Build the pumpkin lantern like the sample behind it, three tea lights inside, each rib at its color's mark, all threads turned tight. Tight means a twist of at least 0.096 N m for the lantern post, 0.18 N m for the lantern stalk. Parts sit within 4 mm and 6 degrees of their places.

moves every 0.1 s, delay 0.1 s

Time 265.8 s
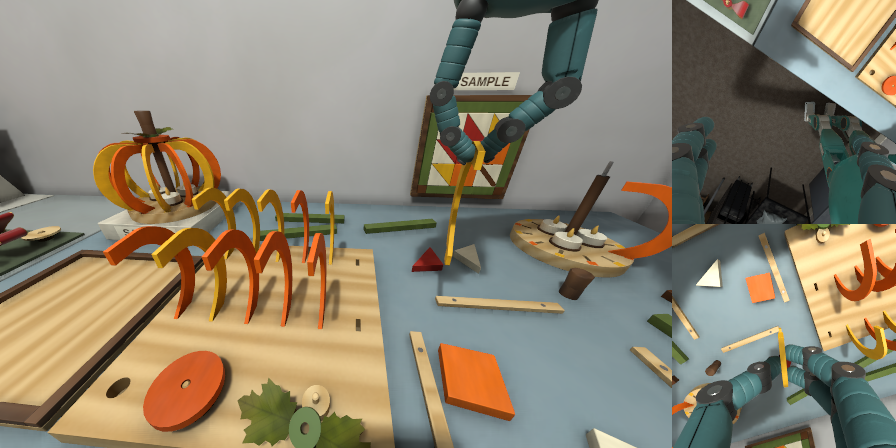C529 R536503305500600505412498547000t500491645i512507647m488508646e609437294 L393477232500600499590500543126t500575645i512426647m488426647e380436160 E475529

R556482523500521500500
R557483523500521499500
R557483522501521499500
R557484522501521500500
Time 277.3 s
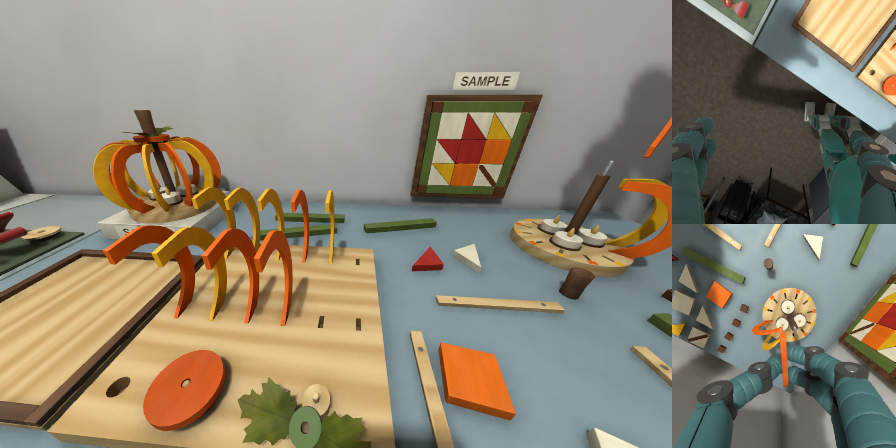C529 R618484335501600506454495588000t500492645i512508646m488509646e633443262 L394480232500600500591500542126t500575645i512426647m488426647e380439161 E475529

R530540526501516499500
R517554516501515499500
R507560508502513499500
R500558502502511500500
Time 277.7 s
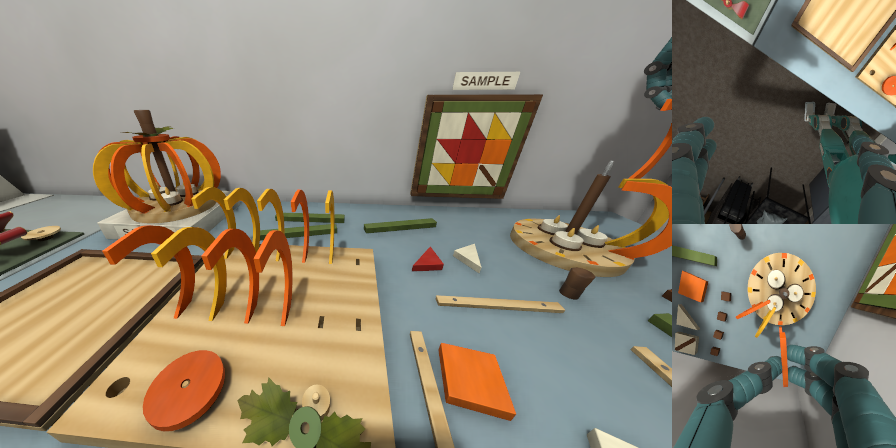C529 R628504346503600506473495596000t500492645i512508646m488509646e633443269 L397479230500600499590500544126t500575645i512426647m488426647e384439159 E475529

R495547499501507500500
R494533498500504500500
R496517498
hold
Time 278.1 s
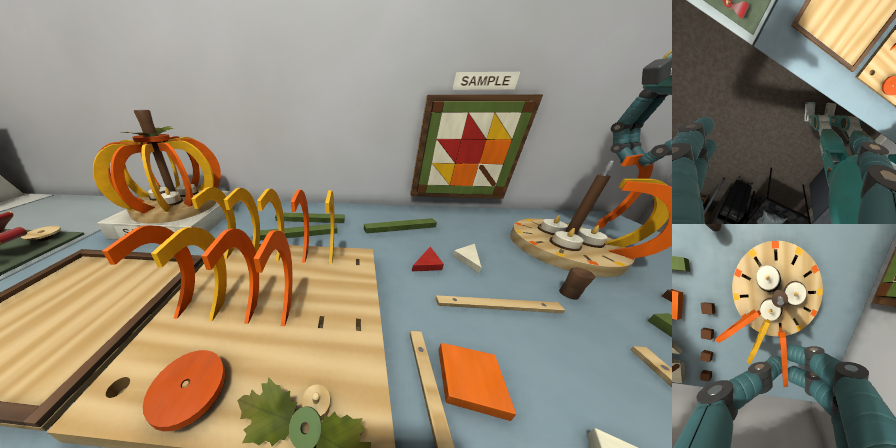C529 R626519345504600506481494598000t500492645i512508646m488509646e633444270 L397479231500600499590500544126t500575645i512426647m488426647e384439159 E475529

hold
R500500500
R500501500
R500505500501499500500
R499509500
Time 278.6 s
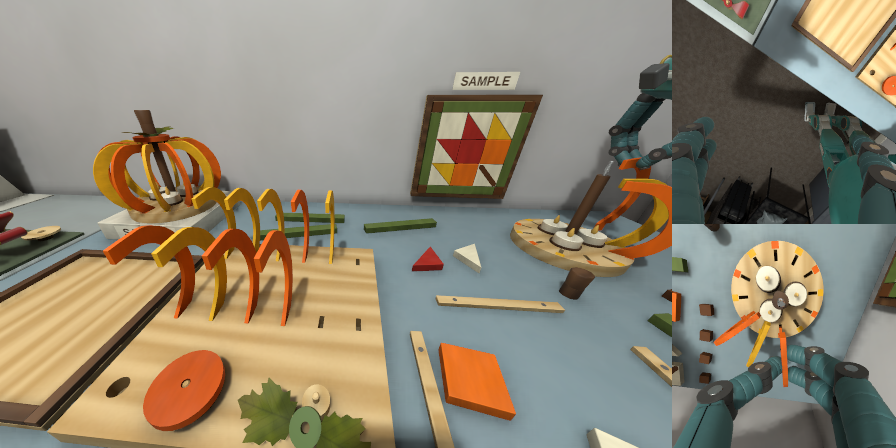C529 R625520343504600507482494598000t500492645i512508646m488509646e631444267 L394480232500600499591500542126t500575645i512426647m488426647e380439161 E475529

R499509500
R499508500
R500505500
hold
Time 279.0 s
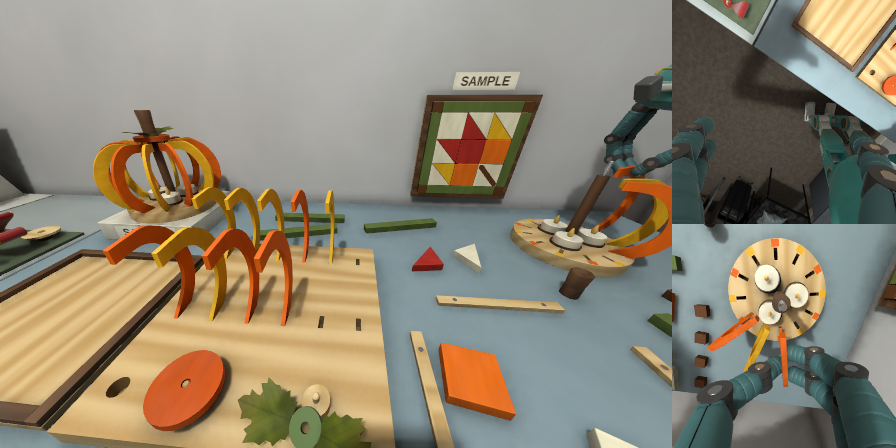C529 R625523345504600507480493598000t500492645i512508646m488509646e632444271 L397479231500600499590500544126t500575645i512426647m488426647e384439159 E475529

hold
R500503500
R500507500
R500508500
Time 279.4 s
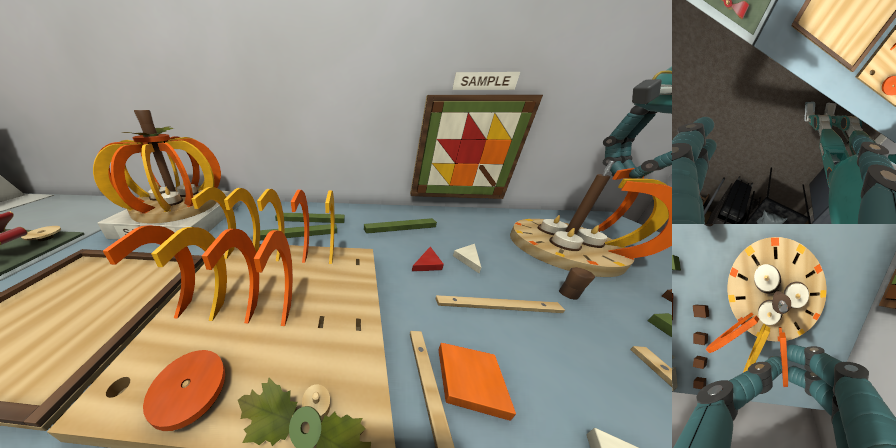C529 R626524345504600507480493598000t500492645i512508646m488509646e632444271 L397479230500600499590500544126t500575645i512426647m488426647e384439159 E475529

R500506500
R500503500
R500502500
hold
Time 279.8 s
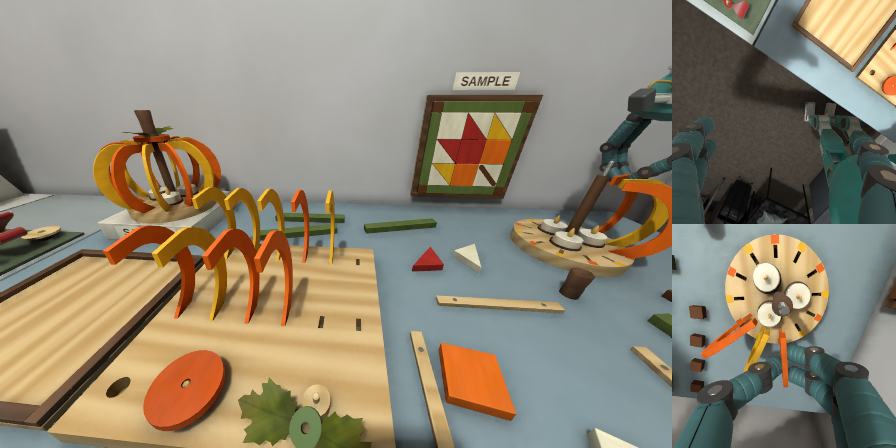C529 R625526343504600508482493598000t500492645i512508646m488508646e630444269 L394480232500600500591500542126t500575645i512426647m488426647e381439161 E475529

hold
R500501500t500508497i500493498m500493498
R500500500t500499500i500499500m500499500
R500499501t500499500i500501500m500501500
R499496502t500498500i500503500m500503500
R495485501500498500500t500497499i500504499m500504499
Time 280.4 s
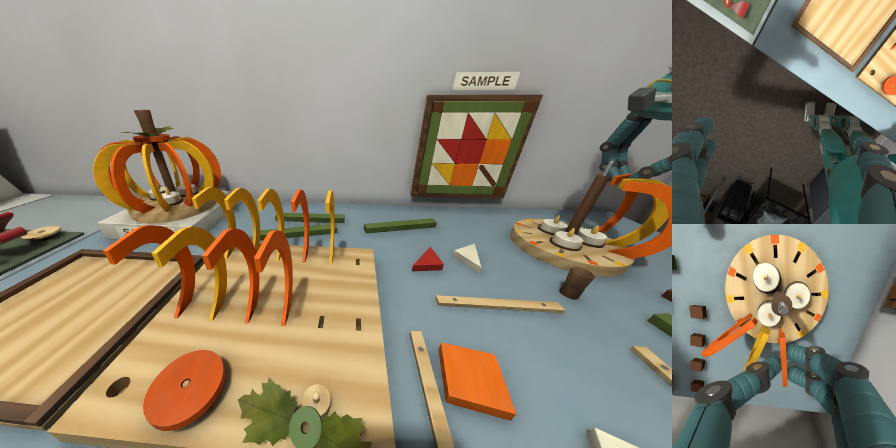C529 R625526343504600507482493598003t500490645i512510647m488510647e630444269 L394480232500600499591500542126t500575645i512426647m488426647e380439161 E475529

R487475498500496500500t500492500i500508500m500508500
R470474494500491500500t500490500i500509500m500509500
R453478491499487499500e501501498
R442484489499484499500
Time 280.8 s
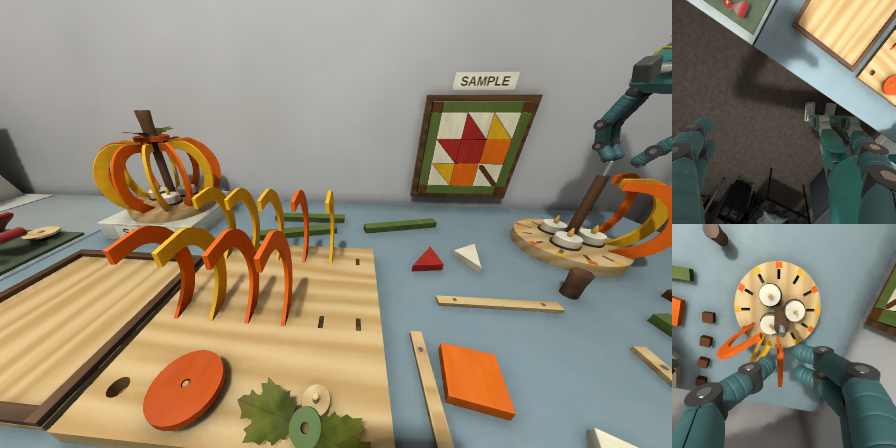C529 R613515341503600508469494595021t500481645i512519646m488519646e631444267 L394480232500600499591500542126t500575645i512426647m488426647e380439161 E475529

R437491489499482500500
R437496489499481500500
R437499489499481500500
R437500490498482500500
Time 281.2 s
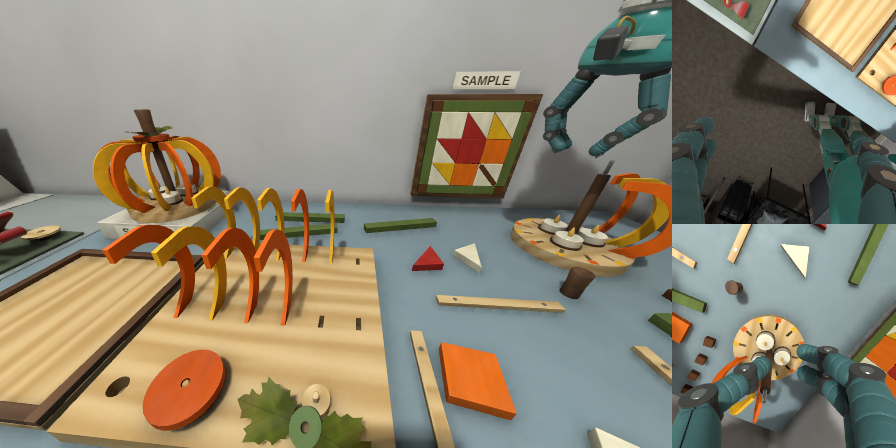C529 R586512338502600508443495582024t500479645i512520647m488520646e629443276 L397479230500600499590500544126t500575645i512426647m488426647e384439159 E475529

R436501490498482500500
R436501490499481500500e475497532
R436501490499481500500e470494533
R436501490499482500500
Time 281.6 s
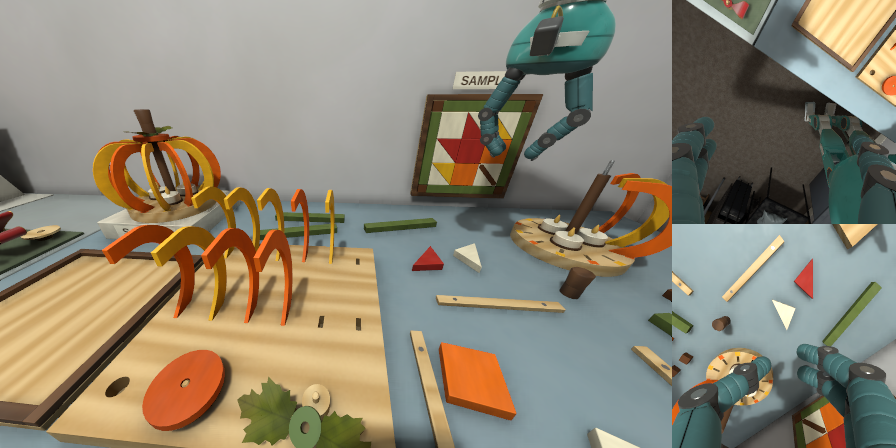C529 R558513333501600506422497563024t500479645i512520647m488520646e618441290 L397479230500600499590500544126t500575645i512426647m488426647e384439159 E475529

R436502490499482500500
R436502490499482500500
R437502490500482500500
R437502490500481500500e450498527
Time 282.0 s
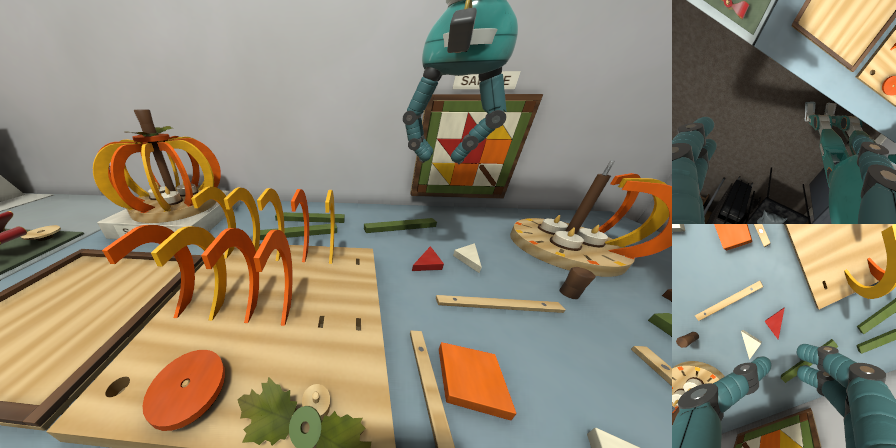C529 R530514329501600505408499539024t500479645i512520647m488520646e600441305 L397479231500600499590500544126t500575645i512426647m488426647e384439159 E475529

R437502490500482500500e446498523
R440504490500483500500e447501519
R445507491499484500500
R461514494499488500500
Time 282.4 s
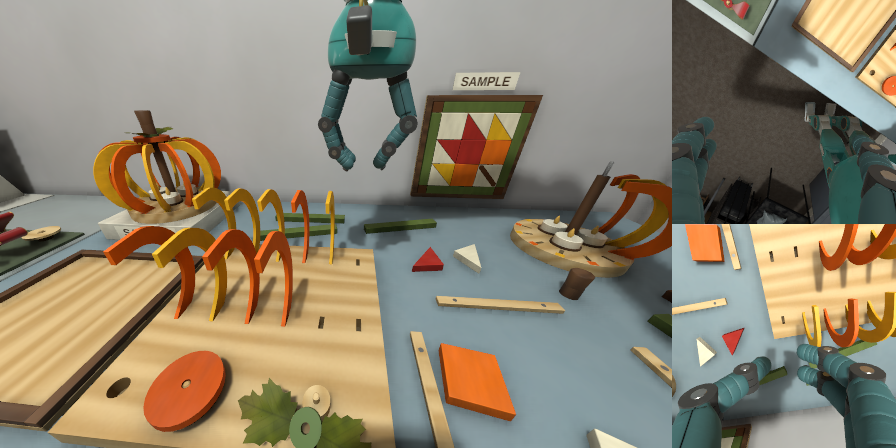C529 R502513324500600505401500515024t500479645i512520647m488520646e573440313 L393477232500600499590500543126t500575645i512426647m488426647e380437160 E475529

R477516497500493500500
R491512498
hold
hold
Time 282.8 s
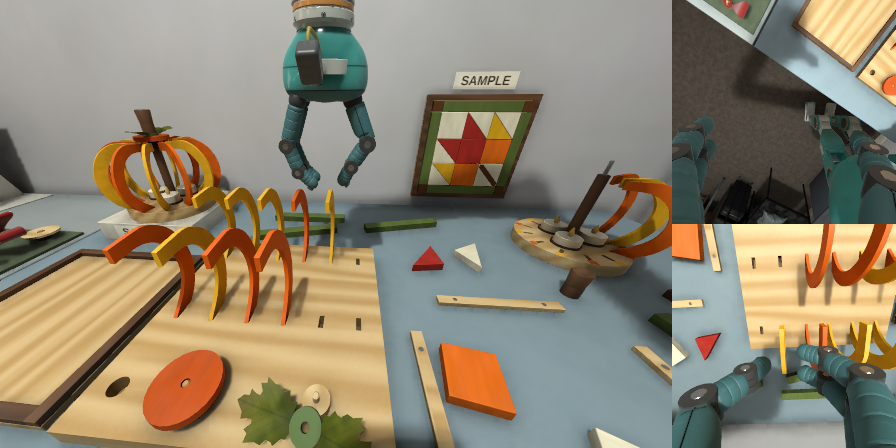C529 R498520323500600504400500507024t500479645i512520647m488520646e570445315 L397479230500600499590500544126t500575645i512426647m488426647e384439159 E475529

hold
R500507500t500504500i500496500m500496500
R500513500i500495500m500495500
R500515500t500504500i500495500
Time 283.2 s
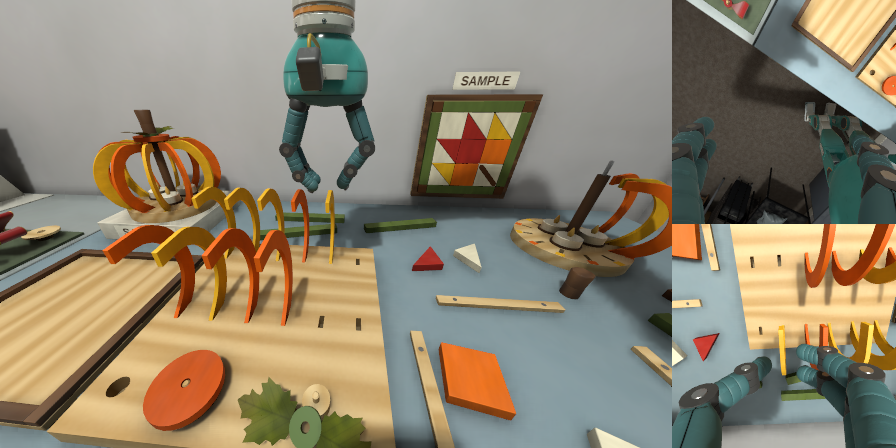C529 R497523323500600504400500509019t500482645i512518647m488518647e568446314 L394480232500600499591500542126t500575645i512426647m488426647e380439161 E475529

R500512500t500504500i500495500m500495500
R500507500t500504500i500495500m500495500
Rt500504500i500495500m500495500
Rt500504500i500495500m500495500
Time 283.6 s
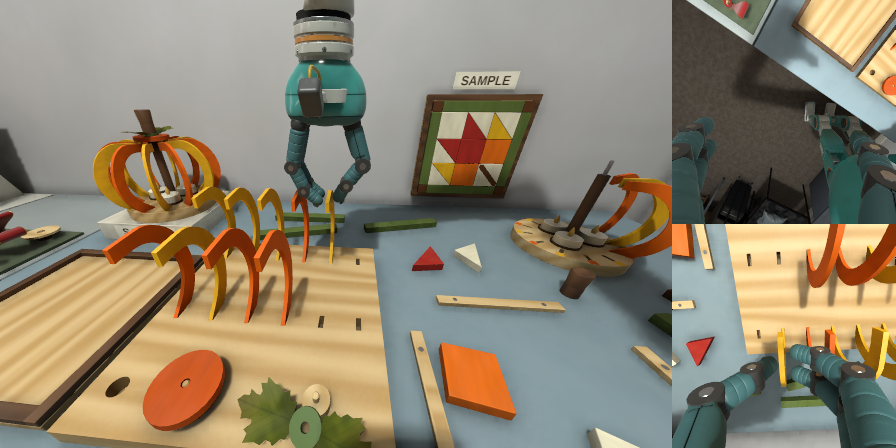C529 R498526323500600505400500508009t500486645i512512647m488512647e569448316 L397479230500600499590500544126t500575645i512426647m488426647e384439159 E475529

Rt500504500i500495500m500495500
Rt500504500i500495500m500495500
Rt500504500i500495500m500495500
R500495500t500503499i500497499m500498499
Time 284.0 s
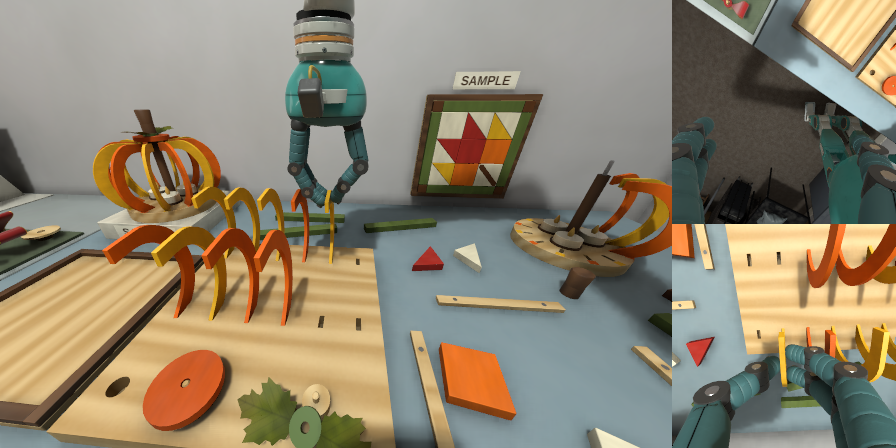C529 R498526323500600505400500508002t500489646i512508647m488508647e569448316 L397479231500600499590500544126t500575645i512426647m488426647e384439159 E475529

R500490500t500509495i500493496m500494496
R500485500t500515492i500489494m500489494
R500483500t500516492i500488494m500488494e502489497
R500489500m500488495
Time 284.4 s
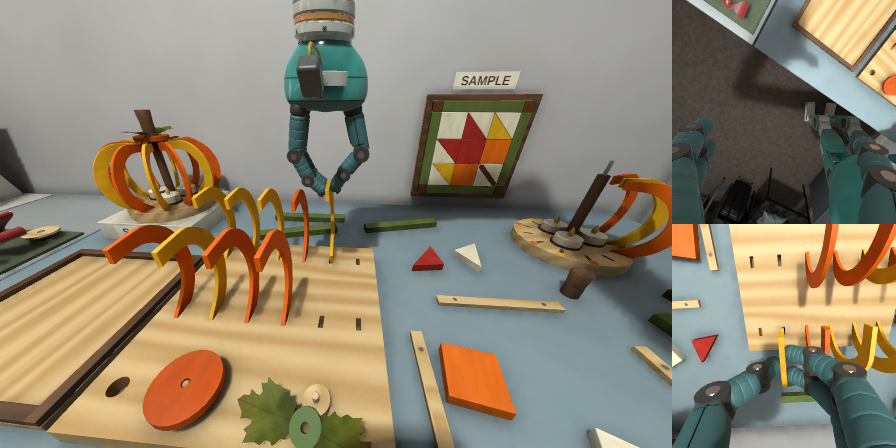C529 R498520323500600505400500508000t500491645i512507646m488508646e570445315 L397479231500600499590500544126t500575645i512426647m488426647e384439159 E475529

R500496500
hold
hold
R507489502501501500500
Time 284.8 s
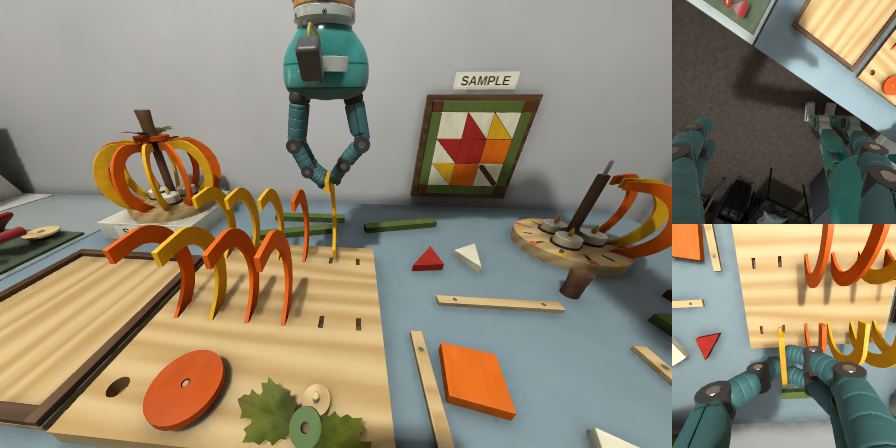C529 R498520323500600504400500508000t500491645i512507646m488508646e570444315 L397479231500600499590500544126t500575645i512426647m488426647e384439159 E475529

R518479504501503501500
R535478508500506501500
R550484511499509500500
R558489513500510500500e551494481
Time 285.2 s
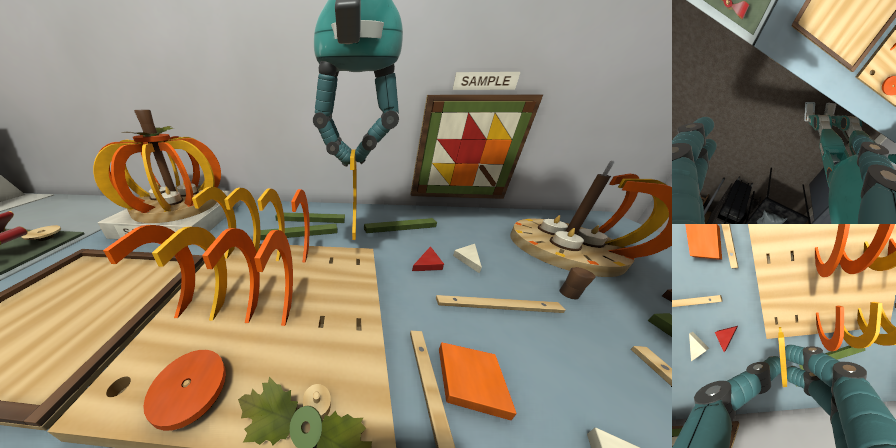C529 R511511326500600505402499518000t500491645i512507646m488508646e583441309 L394480232500600500591500542126t500575645i512426647m488426647e381439161 E475529

R561492514500511501500e552497477
R562495514500511501500e550500474
R562498514500511500500e545502473
R562498514500511500500e541502471
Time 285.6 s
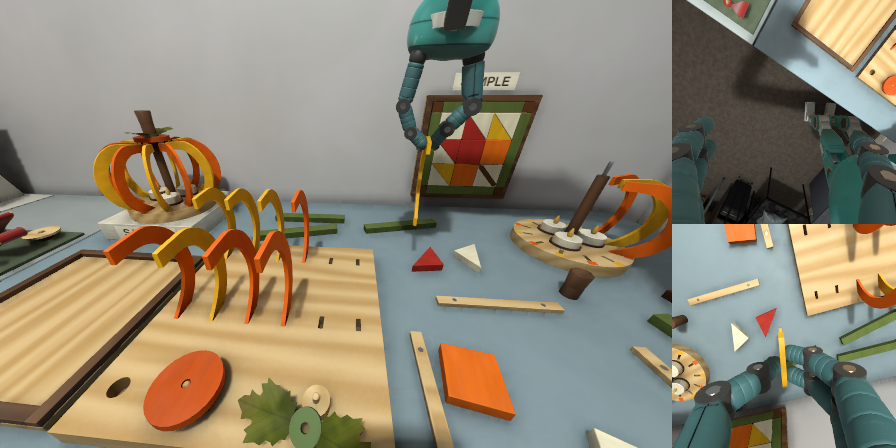C529 R539509333499600506406497533000t500491645i512507646m488508646e606440299 L396480233500600500591500542126t500575645i512426647m488426647e382439161 E475529

R563499514500511500500e537504470
R562498514500511500500e533504470
R562499514500511500500e528503471
R562499515501511500500
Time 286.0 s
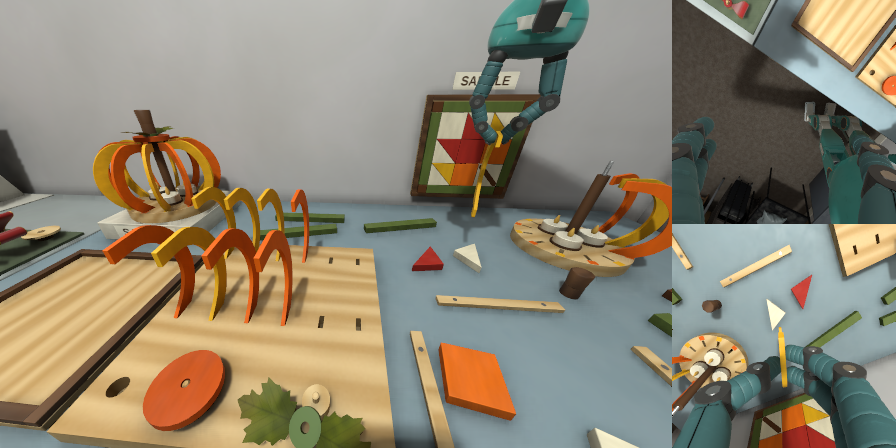C529 R566508339499600506412497547000t500491645i512507646m488508646e621442287 L397479230500600500590500544126t500575645i512426647m488426647e384439159 E475529

R562498514501511500500
R562499514500512500500
R562500514500512500500
R562504515501511500500
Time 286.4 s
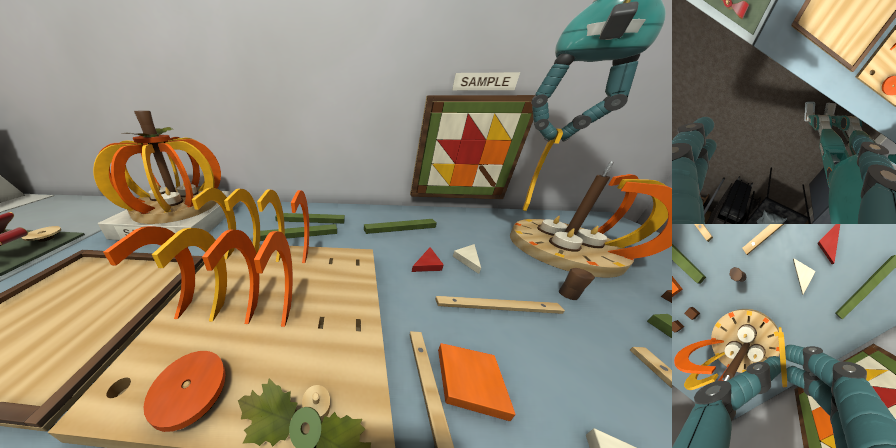C529 R593508345499600506423496563000t500491645i512507646m488508646e628443276 L396480233500600499591500542126t500575645i512426647m488426647e382439161 E475529

R561508515501511500500
R558513513501510500500
R551518511501509500500
R534522507501507500500
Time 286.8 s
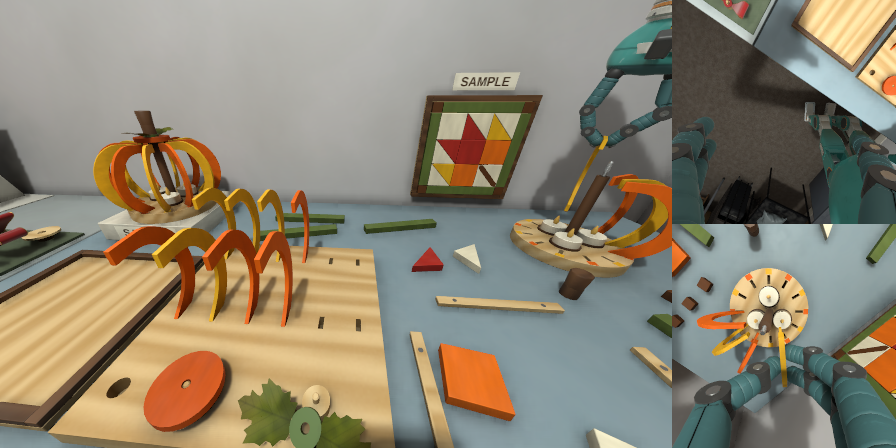C529 R615511351499600507433494574000t500491645i512507646m488508646e627441274 L393477232500600500590500543126t500575645i512426647m488426647e380436160 E475529

R518522503500504500500
R507513500500502499500
hold
hold
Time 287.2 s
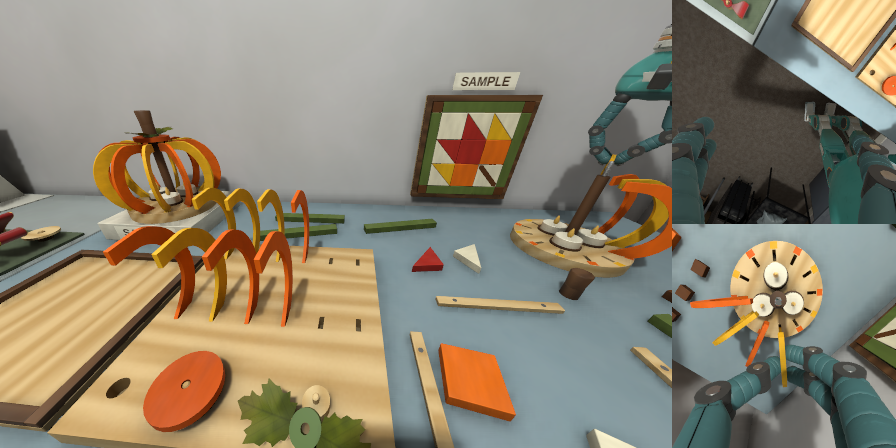C529 R620517351500600507436494577000t500491645i512507646m488508646e627442275 L393477232500600499590500543126t500575645i512426647m488426647e380436160 E475529

R499500500
hold
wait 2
R500501500
hold
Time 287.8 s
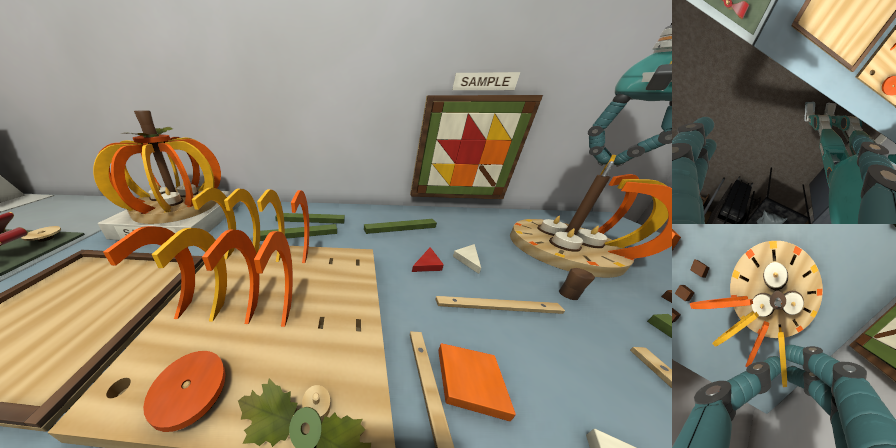C529 R620517351500600508436494577000t500491645i512507646m488508646e627442275 L393477232500600499590500543126t500575645i512426647m488426647e380436160 E475529

hold
hold
R499503500
R499507499501499501500
R500509499
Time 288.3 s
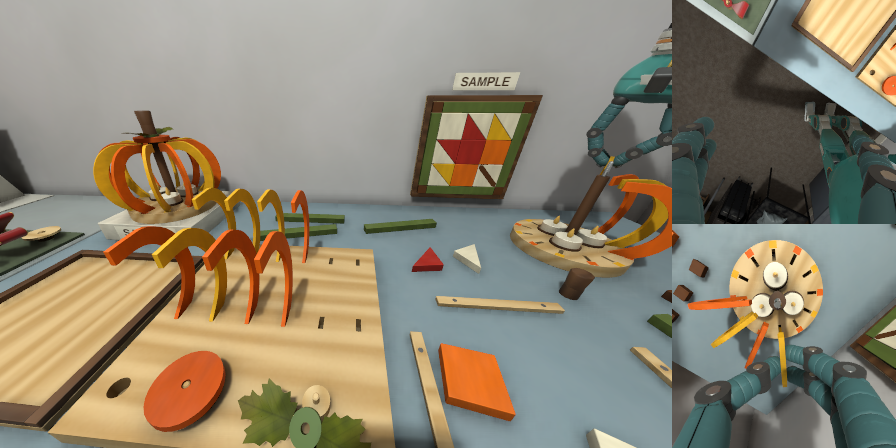C529 R620519351499600508435493576000t500491645i512507646m488508646e627442275 L393477232500600499590500543126t500575645i512426647m488426647e380436160 E475529

R500508499
R499505500
R500502500
hold
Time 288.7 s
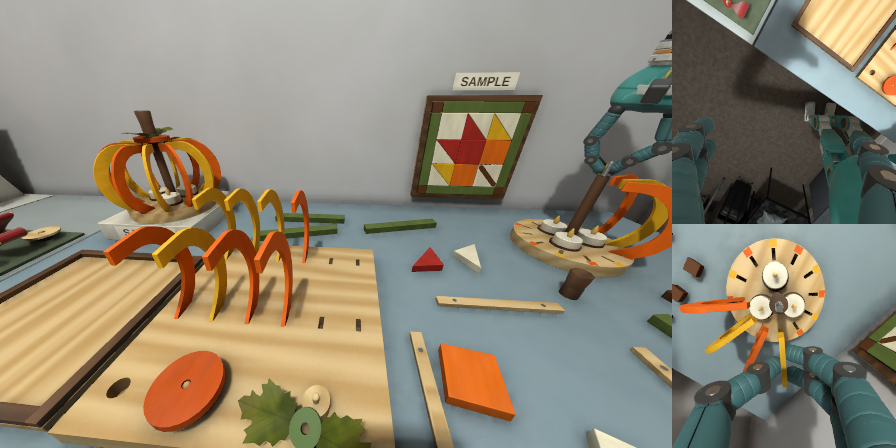C529 R620521351499600508435493576000t500491645i512507646m488508646e627442275 L393477232500600499590500543126t500575645i512426647m488426647e380436160 E475529

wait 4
R501499500
hold
R500500500
hold
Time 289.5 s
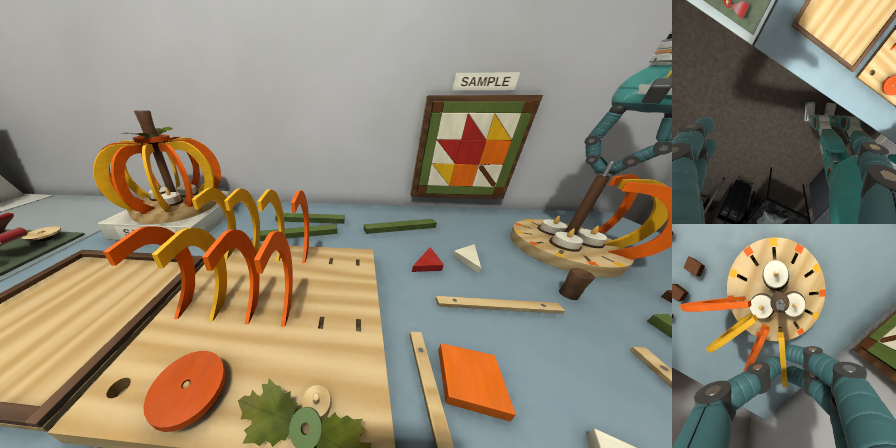C529 R620521351499600509435493576000t500491645i512507646m488508646e627442275 L393477232500600499590500543126t500575645i512426647m488426647e380436160 E475529

hold
R500504500
R500507500
R500508500
R500506500
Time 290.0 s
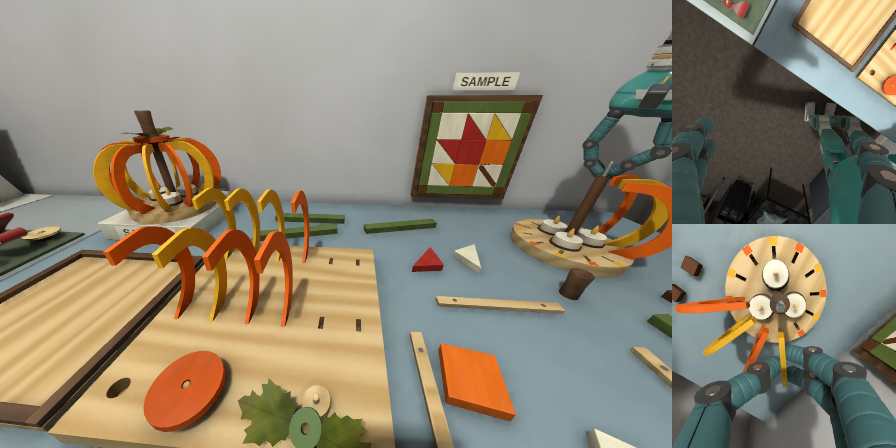C529 R620523351499600508435493576000t500491645i512507646m488508646e626443276 L393477232500600499590500543126t500575645i512426647m488426647e380436160 E475529

R500503500
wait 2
Rt500507497i500494498m500494498
R500500500t500499500i500499500m500499500
R499499501t500498500i500502500m500501500
R498496501t500498500i500503500m500503500
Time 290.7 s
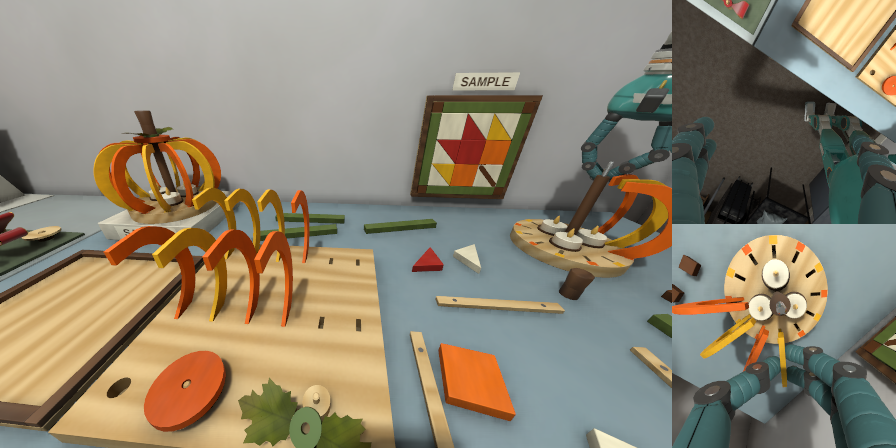C529 R623526351499600508436493576002t500489645i512508647m488508647e629445276 L396480233500600499591500542126t500575645i512426647m488426647e382439161 E475529

R493486500500499500500t500497500i500504500m500504500
R485476498500498500500t500492500i500509500m500509500
R467474494500495500500t500492500i500510500m500509500
R450480489499492499500m500508500
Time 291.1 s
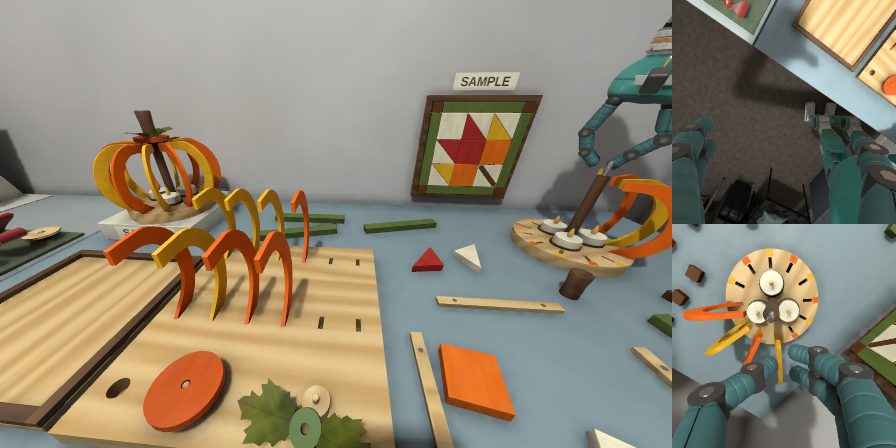C529 R612515350499600508432493573016t500482645i512516647m488516647e627441274 L393477232500600500590500543126t500575645i512426647m488426647e380436160 E475529

R440487484499490499500t500497500
R437493481499490500500
R438497478499490500500
R439498474499490500500
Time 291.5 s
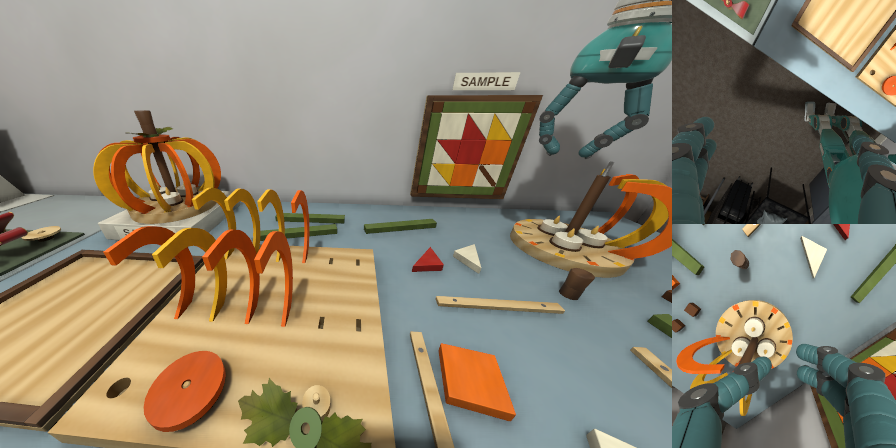C529 R586511342500600507422495562023t500479645i512520647m488520647e626441276 L393477232500600499590500543126t500575645i512426647m488426647e380436160 E475529

R439499472499490500500
R439500472499490500500
R440501472499490500500e482499523
R439500472499490500500
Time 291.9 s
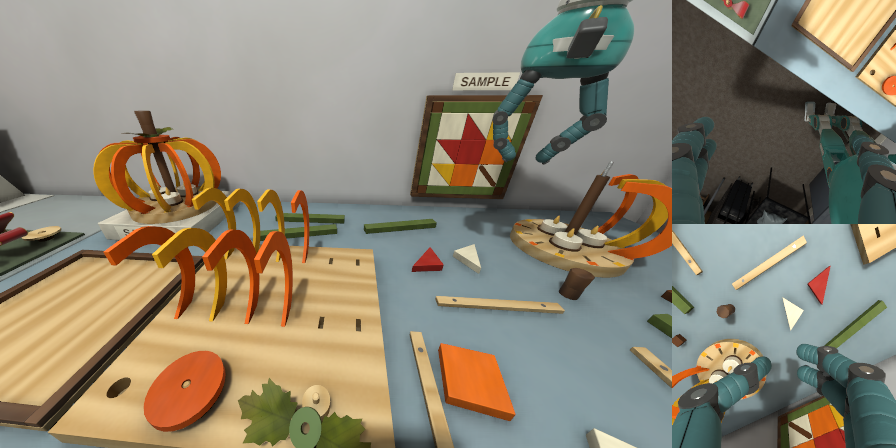C529 R562514330500600506414496550024t500479645i512520647m488520647e623444284 L396480233500600499591500542126t500575645i512426647m488426647e382439161 E475529

R439500473500490500500
R439501473499490500500
R439501473499490500500
R439501473499490499500e451499535
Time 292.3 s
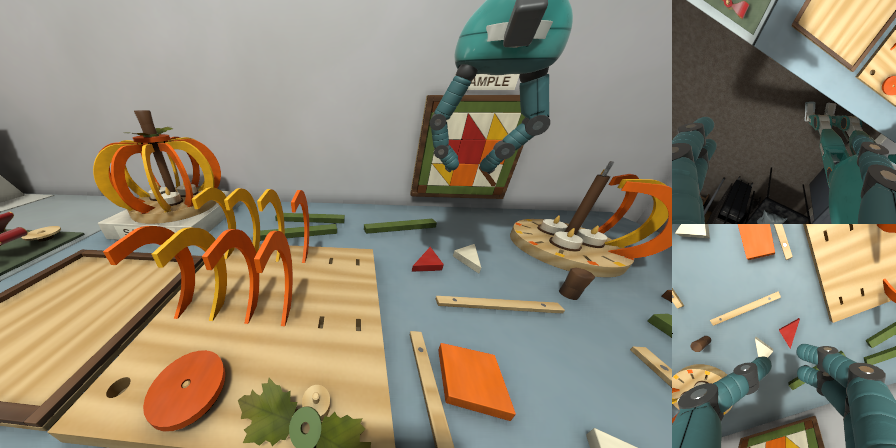C529 R536514318500600506407498537024t500479645i512520647m488520647e608444299 L396480232500600499591500542126t500575645i512426647m488426647e382439161 E475529

R440501472500490499500e446496531
R440501473500491500500e442498527
R439501472500490500500e438500523
R440502472499490500500e435502517
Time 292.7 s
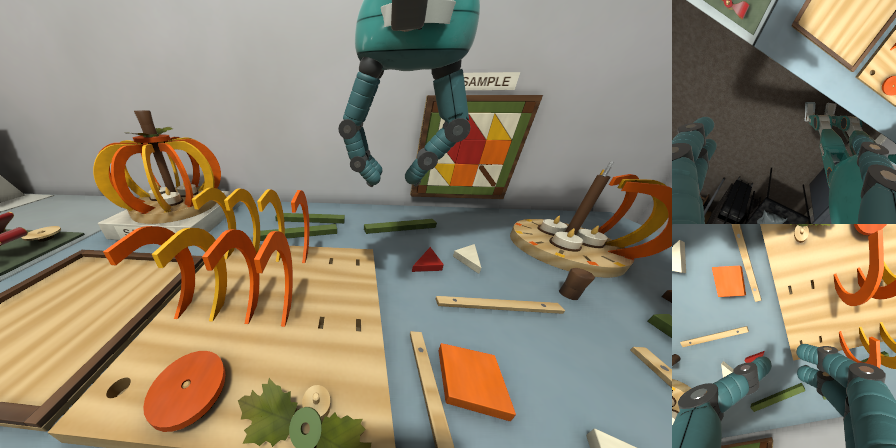C529 R507512306501600506402499522024t500479645i512520647m488520647e579440312 L393477232500600499590500543126t500575645i512426647m488426647e380437160 E475529

R442502474499491500500e436502510
R447507476500491500500e440505506
R461513482500493500500e455508503
R477517489500496501500
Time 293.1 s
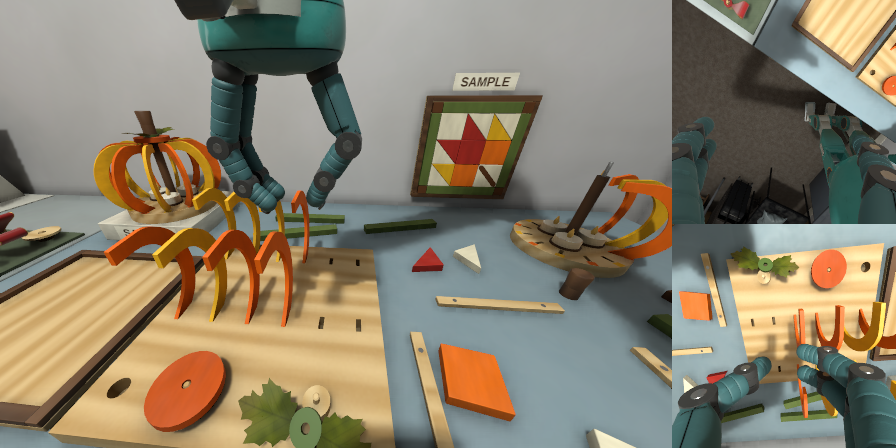C529 R485515296501600505400501510024t500479645i512520647m488520647e554443315 L393478232500600499590500543126t500575645i512426647m488426647e380437160 E475529

R490511496
hold
R500500500500500500500
hold
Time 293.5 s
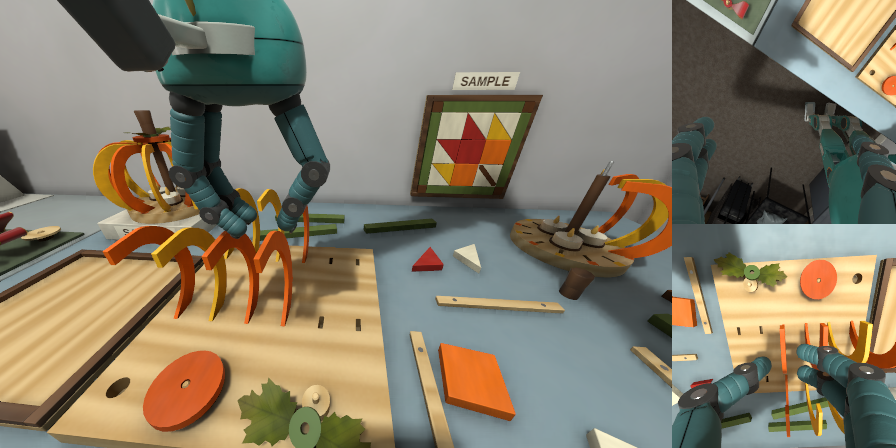C529 R485520294500600505400500508024t500479645i512520647m488520647e553447315 L397480230500600500590500544126t500575645i512426647m488426647e384439159 E475529

R500501500t500503500i500496500m500496500
R500506501t500504500i500495500m500495500
R500512500t500504500i500495500m500495500
R500514500t500504500i500495500m500495500
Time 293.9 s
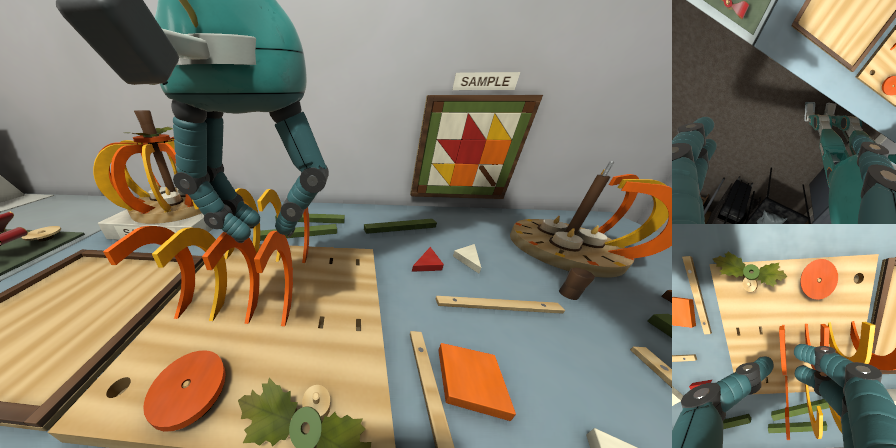C529 R482520295500600505400500508016t500483645i512516647m488516647e550446315 L393477232500600499590500543126t500575645i512426647m488426647e380436160 E475529

R500513499t500504500i500495500m500495500
R500507500t500504500i500495500m500495500
R500502500t500504500i500495500m500495500
Rt500504500i500495500m500495500
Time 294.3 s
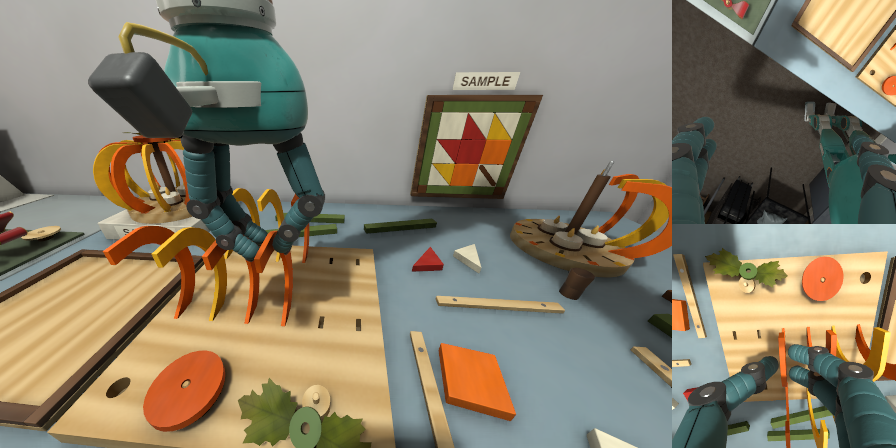C529 R485526294500600505400500508006t500487645i512511647m488511647e552450316 L397480230500600499590500544126t500575645i512426647m488426647e384439159 E475529

Rt500504501i500495500m500495500
Rt500504501i500495500m500495500
Rt500505498i500496498m500496498
R500496500t500511494i500492496m500492496
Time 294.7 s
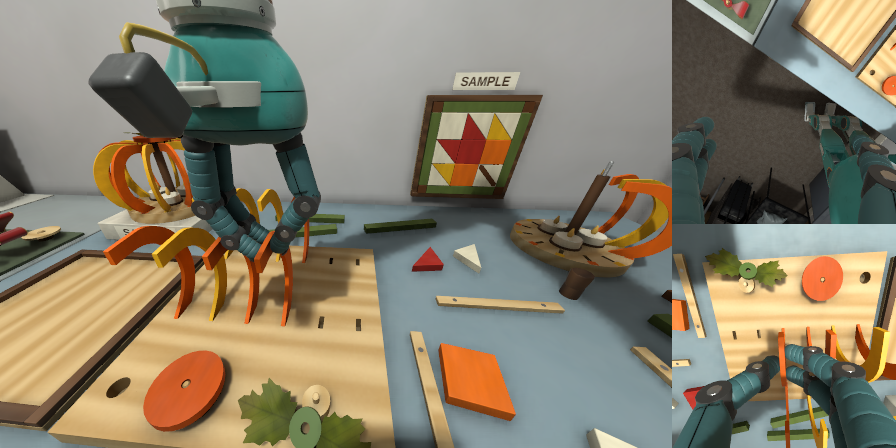C529 R482524295500600505400500508002t500489647i512508648m488508647e550448316 L393477232500600500590500543126t500575645i512426647m488426647e380436160 E475529

R500491500t500516490i500488493m500488493
R500485500
R500483500t500516492i500487494m500487494
R500488500
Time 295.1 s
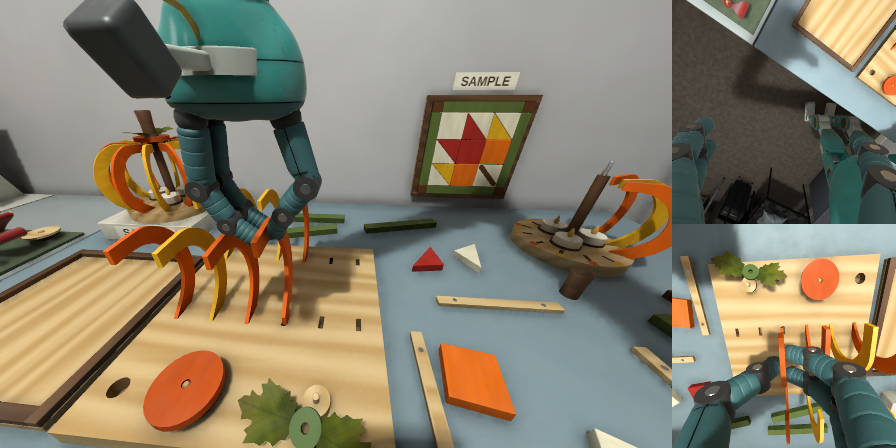C529 R485521294500600505400500507000t500490645i512507646m488507646e553447315 L397480230500600499590500544126t500575645i512426647m488426647e384439159 E475529

hold
hold
hold
R507489504
R517479508500501500500
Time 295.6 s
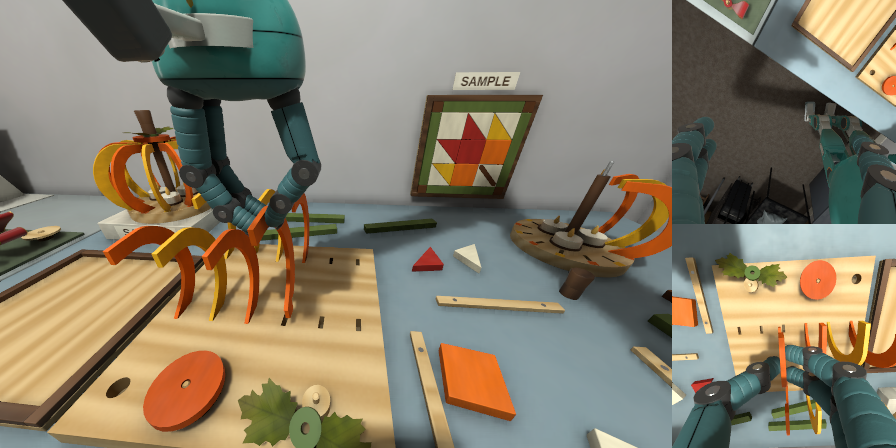C529 R485519294500600505400500507000t500490645i512507646m488507646e555446315 L397480231500600499590500544126t500575645i512426647m488426647e384439159 E475529

R533478515500502501500e540485496
R547484522500503500500
R555488526500503500500
R558493527500503500500
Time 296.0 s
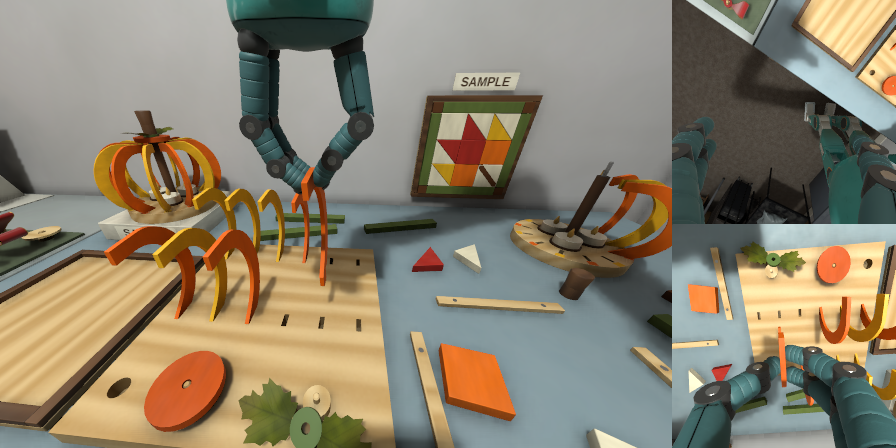C529 R501511303500600506401499512000t500490645i512507646m488507646e577442312 L396480232500600500591500542126t500575645i512426647m488426647e383439161 E475529

R559495527500503501500
R559497527500503500500
R559499528500503500500e555499470
R558500527500503500500e548499468
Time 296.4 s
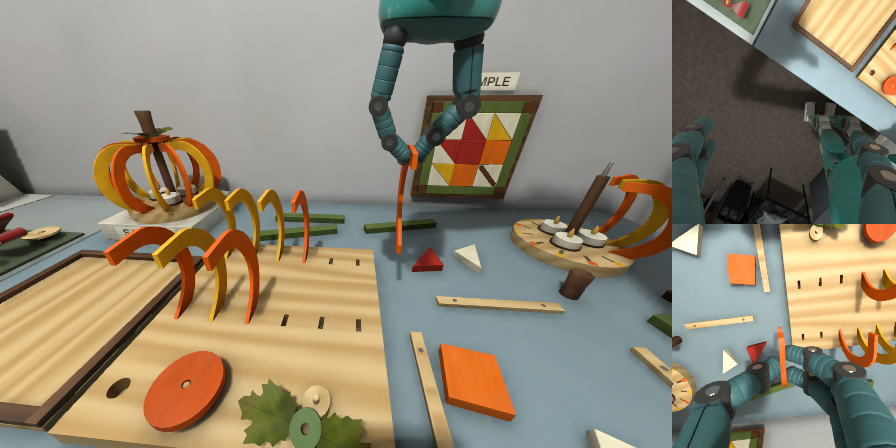C529 R524506314499600506401498516000t500490645i512507646m488507646e601440301 L393477232500600500590500543126t500575645i512426647m488426647e380436160 E475529

R558500528500503500500e543501467
R558501528500503500500e536501467
R558499528501503500500
R558500528501503500500
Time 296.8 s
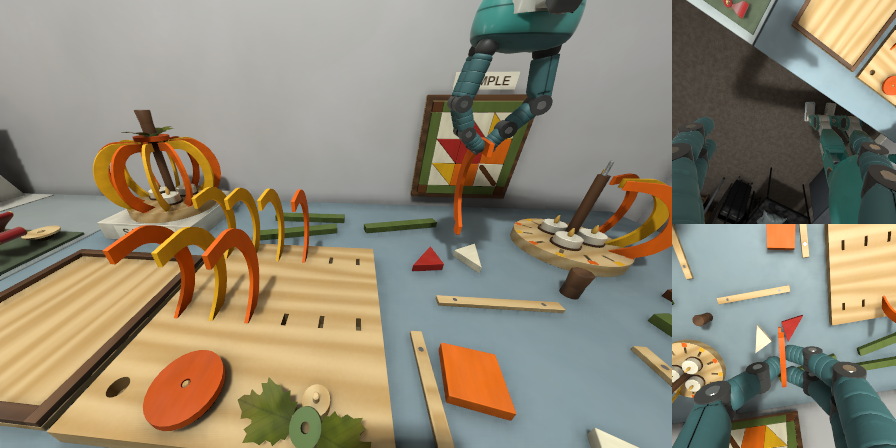C529 R552509327497600506402496520000t500490645i512507646m488507646e621442288 L397479231500600500590500544126t500575645i512426647m488426647e384439159 E475529

R559499528501504500500
R559499528501504500500
R559500527501503500500
R558502527500503500500
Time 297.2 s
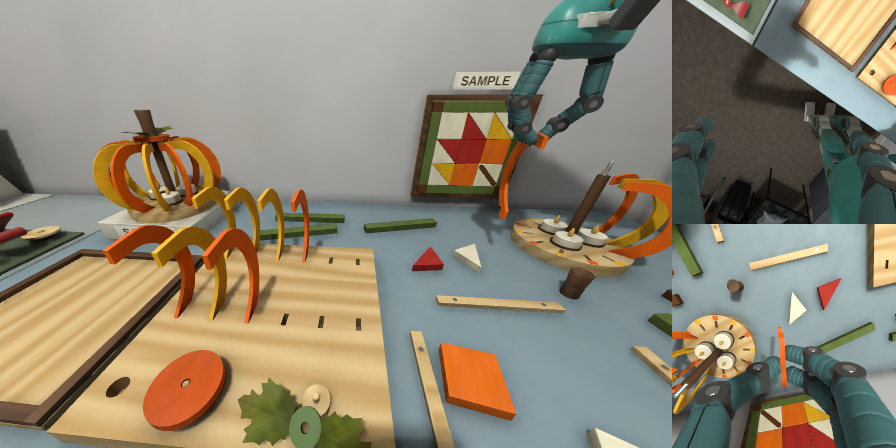C529 R578509339497600507403495525000t500490645i512507646m488507646e628443278 L397479230500600500590500544126t500575645i512426647m488426647e384439159 E475529

R558505528500503500500
R558508528501503500500
R555512525501503500500
R549516522501502500500
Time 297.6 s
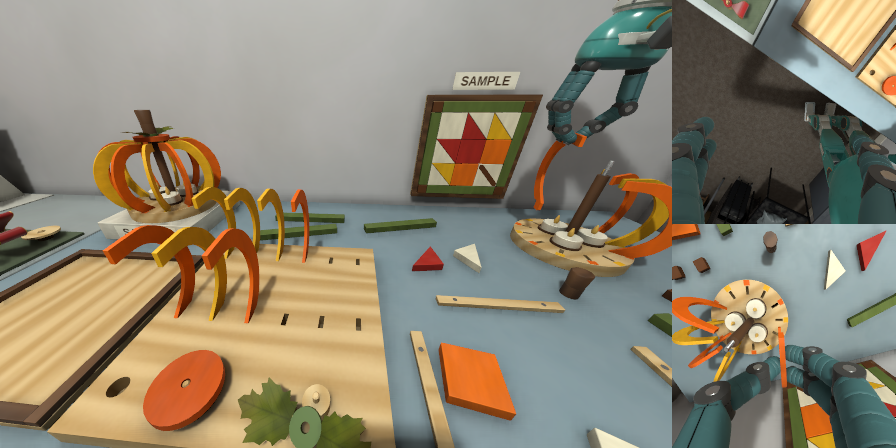C529 R603511349496600507405494531000t500490645i512507646m488507646e627444275 L394480232500600500591500542126t500575645i512426647m488426647e380439161 E475529

R535519514501502500500
R521519506
R509512501
hold
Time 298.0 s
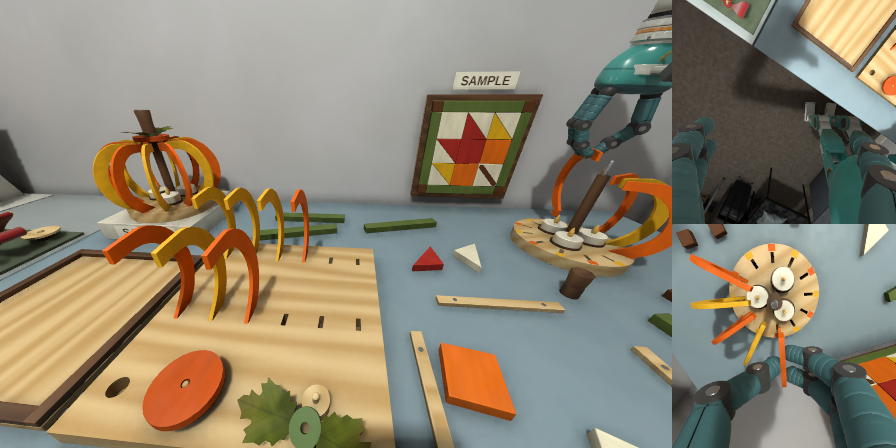C529 R616519356496600508405493532000t500490645i512507646m488507646e628445280 L397479230500600499590500544126t500575645i512426647m488426647e384439159 E475529

hold
hold
hold
hold
R499504500
